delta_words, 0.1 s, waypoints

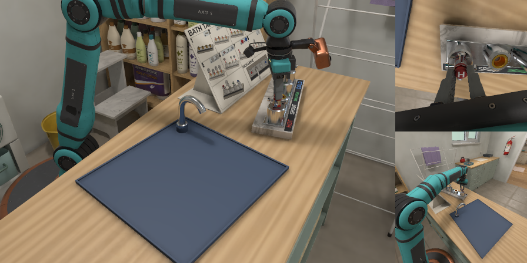R 235 521 937, 10 100 0, 3 0 100, 21. Base. Camera 652, -1 58 82, 100 1 0

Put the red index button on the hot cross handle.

R left 1 tipright 2 close 21 B500500500
